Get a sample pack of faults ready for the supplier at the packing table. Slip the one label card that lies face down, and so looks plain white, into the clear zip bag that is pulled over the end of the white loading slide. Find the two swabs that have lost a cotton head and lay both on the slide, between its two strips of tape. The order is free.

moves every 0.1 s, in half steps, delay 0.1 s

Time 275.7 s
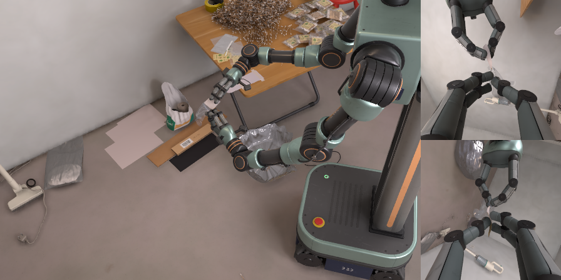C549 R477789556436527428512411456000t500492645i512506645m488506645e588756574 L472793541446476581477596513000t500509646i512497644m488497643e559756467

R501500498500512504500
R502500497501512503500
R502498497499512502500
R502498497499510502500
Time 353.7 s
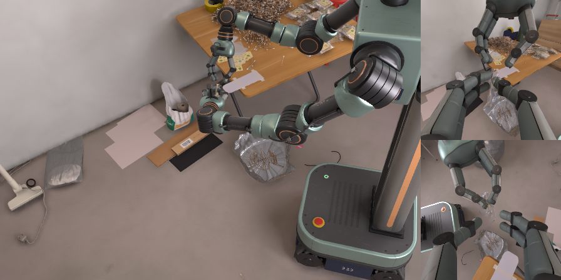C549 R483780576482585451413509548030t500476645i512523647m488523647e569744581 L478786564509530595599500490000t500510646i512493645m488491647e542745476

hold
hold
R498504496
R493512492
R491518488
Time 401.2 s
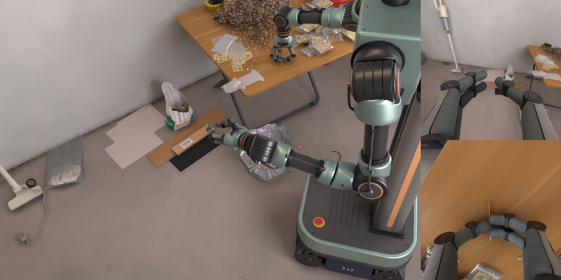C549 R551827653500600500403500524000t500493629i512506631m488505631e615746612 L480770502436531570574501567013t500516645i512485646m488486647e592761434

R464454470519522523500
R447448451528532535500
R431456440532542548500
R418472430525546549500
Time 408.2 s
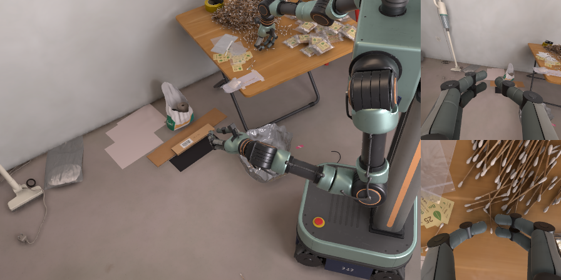C549 R532825678493599508577500564012t500485629i512514631m488514631e587740618 L480778502436531570574501567013t500516645i512485646m488486647e592768434

R500502500
R501500498
R503500499
hold
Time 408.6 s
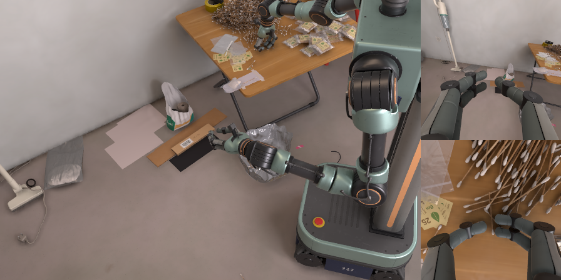C549 R532826678493599508577500564012t500485629i512514631m488513630e586739617 L480778502436531570574501567013t500516645i512485646m488486647e592768434

hold
Rm500501501
hold
Rt500502500i500498500m500500501
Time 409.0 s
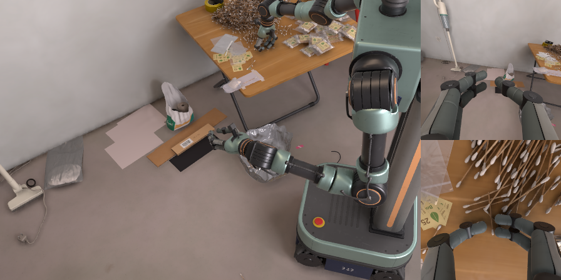C549 R532826678493599508577500564012t500485629i512514631m488513630e586739617 L480778502436531570574501567013t500516645i512485646m488486647e592768434

Rt500505500i500495500m500496501
Rt500505500i500495500
Rt500504500i500495500m500496501
Rt500504500i500495500m500495500
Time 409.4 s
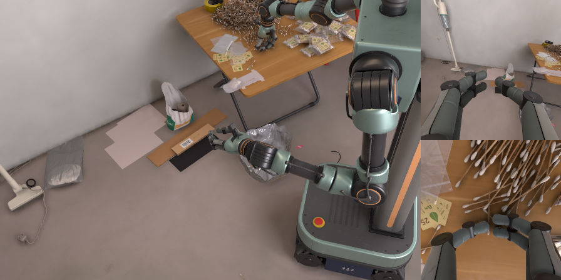C549 R533826678494599508577500564003t500489629i512510631m488510630e586739617 L480778502436531570574501567013t500516645i512485646m488486647e592768434

Ri500495500m500495500
Rt500504500i500496500
Rt500500499i500499500m500499500
Rt500502498i500499499m500498499
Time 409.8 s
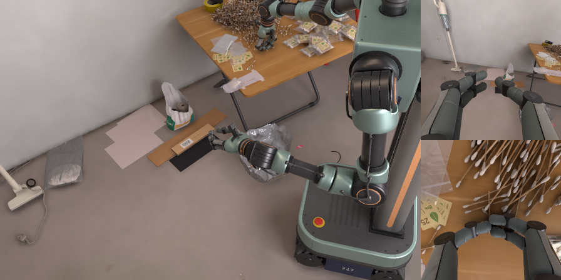C549 R533826678493599508577500564000t500492630i512506631m488506631e586739617 L480778502436531570574501567013t500516645i512485646m488486647e592768434

R501498498i500498498m500498498
Rt500504498i500498499m500497499
hold
hold
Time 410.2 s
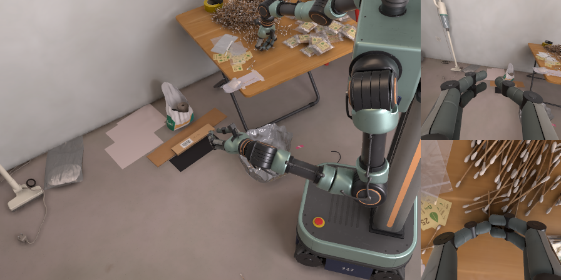C549 R533827678493599508577500564000t500492630i512505630m488506631e586739617 L480778502436531570574501567013t500516645i512485646m488486647e592768434

hold
R500496496
hold
hold
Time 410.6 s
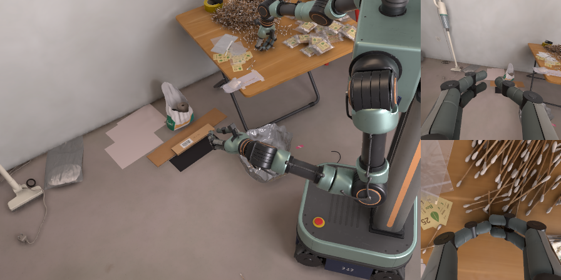C549 R532826677493599508577500564000t500492630i512506631m488506631e586740617 L480778502436531570574501567013t500516645i512485646m488486647e592768434

hold
hold
hold
hold
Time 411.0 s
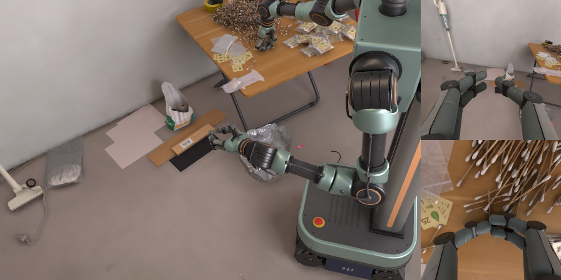C549 R532826677493599508577500564000t500492630i512506631m488506631e586740617 L480778502436531570574501567013t500516645i512485646m488486647e592768434

hold
hold
hold
hold
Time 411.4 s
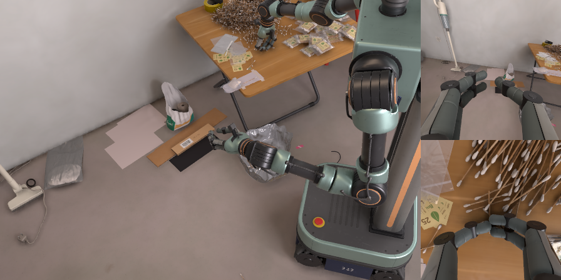C549 R532826677493599508577500564000t500492630i512506631m488506631e586740617 L480778502436531570574501567013t500516645i512485646m488486647e592768434

hold
hold
hold
hold
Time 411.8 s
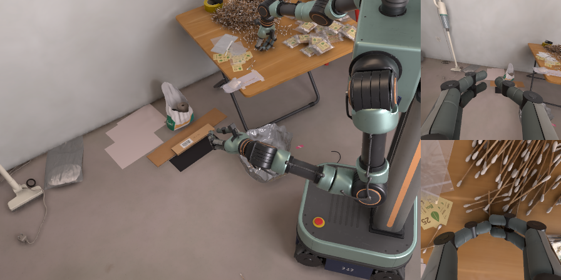C549 R532826677493599508577500564000t500492630i512506631m488506631e586740617 L480778502436531570574501567013t500516645i512485646m488486647e592768434

R501498498
hold
hold
hold
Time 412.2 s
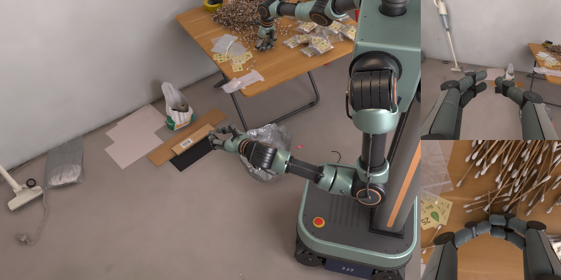C549 R532826677493599508577500564000t500492630i512506631m488506631e586740617 L480778502436531570574501567013t500516645i512485646m488486647e592768434

hold
hold
hold
hold
hold
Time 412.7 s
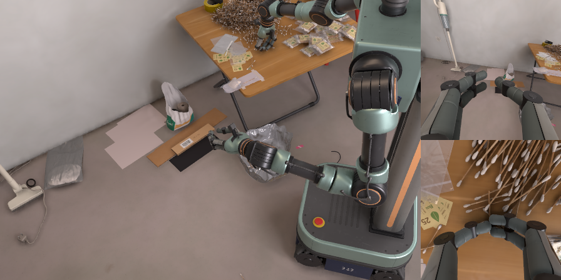C549 R532826677493599508577500564000t500492630i512506631m488506631e586740617 L480778502436531570574501567013t500516645i512485646m488486647e592768434

hold
hold
hold
hold
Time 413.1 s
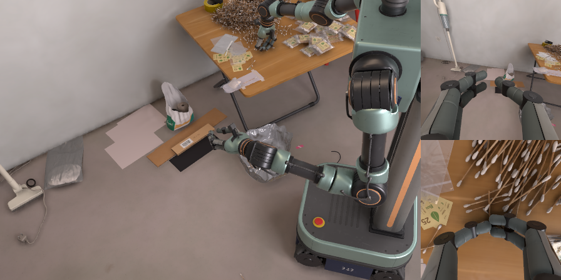C549 R532826677493599508577500564000t500492630i512506631m488506631e586740617 L480778502436531570574501567013t500516645i512485646m488486647e592768434

hold
hold
hold
hold
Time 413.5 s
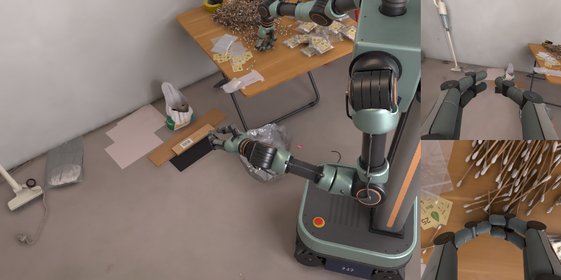C549 R532826677493599508577500564000t500492630i512506631m488506631e586740617 L480778502436531570574501567013t500516645i512485646m488486647e592768434

hold
R502494497
R501492494
R501488491t500503498m500497497
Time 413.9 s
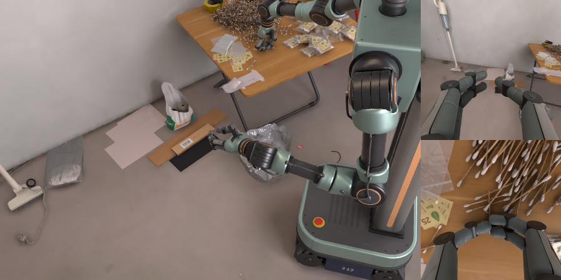C549 R532826677493599508577500564000t500492630i512506631m488506631e587740617 L480778502436531570574501567013t500516645i512485646m488486647e592768434

R502486485
R502488480
R501490478500498500500
R495482476502490501500
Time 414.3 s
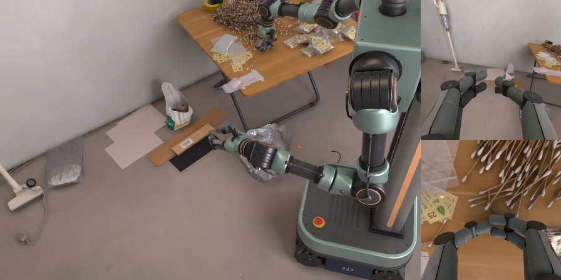C549 R532824674493599508577500564000t500492630i512506631m488506630e591743616 L480778502436531570574501567013t500516645i512485646m488486647e592768434

R490472473505480503500
R485468466514470508500
R482470455521462512500
R479474449526456515500
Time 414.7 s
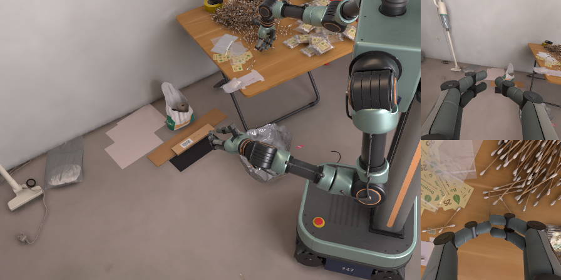C549 R530820669489599512567498574000t500492630i512506631m488506630e600748615 L480778502436531570574501567013t500516645i512485646m488486647e592768434

R473476438534448517500
R468480431537440512500
R463488424531436499500
R460496422521434484500
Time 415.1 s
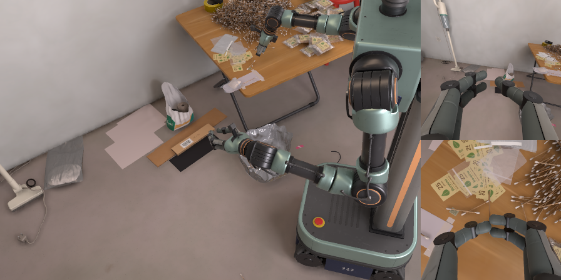C549 R525815656471592527535484592000t500492630i512506631m488506630e614755609 L480778502436531570574501567013t500516645i512485646m488486647e592768434

R461504427505436468500
R464512431492436458500
R465520436481438457500
R468524443476446458500
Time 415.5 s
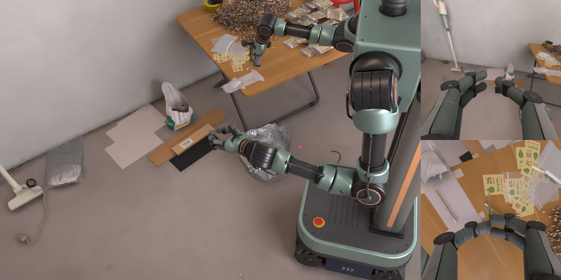C549 R517816640478596520484477596000t500492630i512506631m488506630e603760599 L480778502436531570574501567013t500516645i512485646m488486647e592768434

R476528454477458468500
R485530470483472481500
R496526486493486492500
R500518496
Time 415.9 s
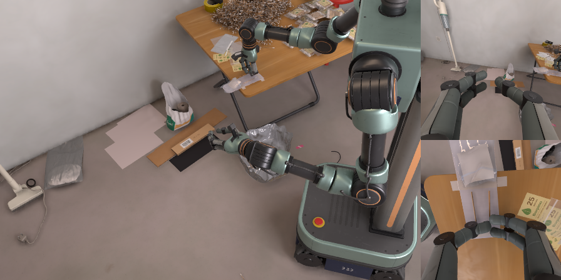C549 R512823630499600500451499587000t500492630i512506631m488506630e584755596 L480778502436531570574501567013t500516645i512485646m488486647e592768434

R501512498
R502506501
R502502501
hold
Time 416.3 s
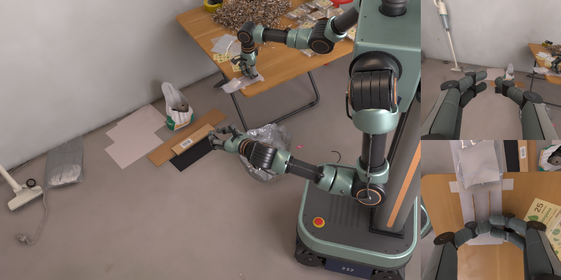C549 R512826629500600500449500586000t500492630i512506631m488506630e583755595 L480778501436531570574501567013t500516645i512485646m488486647e592768434

hold
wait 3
R502498501
hold
hold
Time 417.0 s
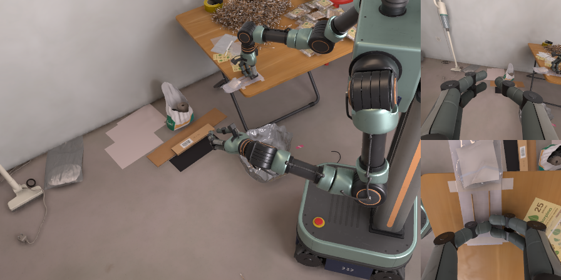C549 R512826629500600500449500586000t500492630i512506631m488506630e583755595 L480778502436531570574501567013t500516645i512485646m488486647e592768434

hold
hold
hold
hold
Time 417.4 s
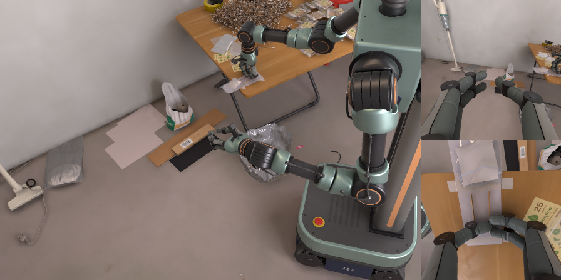C549 R512826630500600500449500586000t500492630i512506631m488506630e583755595 L480778502436531570574501567013t500516645i512485646m488486647e592768434

hold
hold
Rm500497499
hold
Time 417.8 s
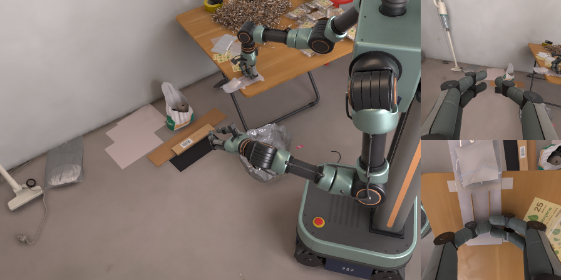C549 R512826630500600500449500586000t500492630i512506631m488506630e583755595 L480778502436531570574501567013t500516645i512485646m488486647e592768434

hold
hold
hold
hold
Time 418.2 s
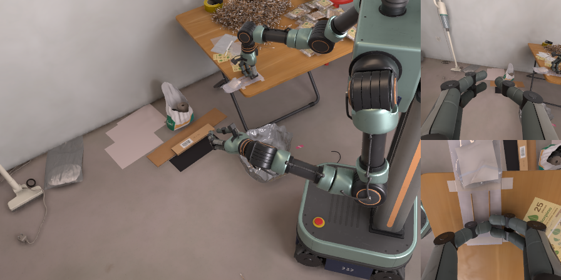C549 R512826630500600500449500586000t500492630i512506631m488506631e583755595 L480778502436531570574501567013t500516645i512485646m488486647e592768434

hold
hold
hold
hold
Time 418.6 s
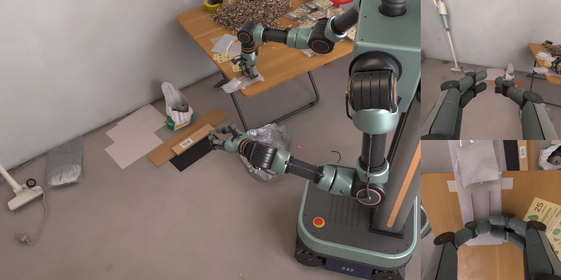C549 R512826630500600500449500586000t500492630i512506631m488506631e583755595 L480778502436531570574501567013t500516645i512485646m488486647e592768434

hold
hold
hold
hold
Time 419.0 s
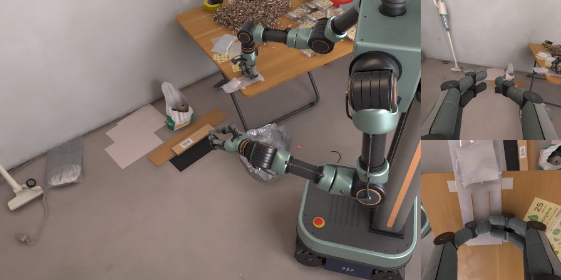C549 R512826630500600500449500586000t500492630i512506631m488506631e583755595 L480778502436531570574501567013t500516645i512485646m488486647e592768434

hold
hold
hold
hold
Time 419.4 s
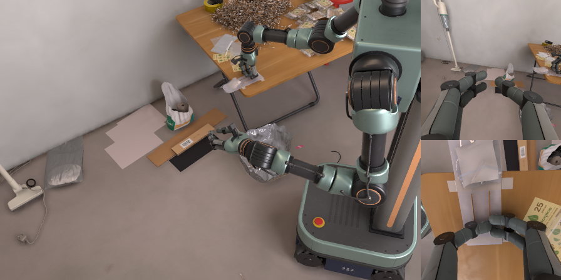C549 R512826630500600500449500586000t500492630i512506631m488506631e583755595 L480778502436531570574501567013t500516645i512485646m488486647e592768434

hold
hold
hold
hold
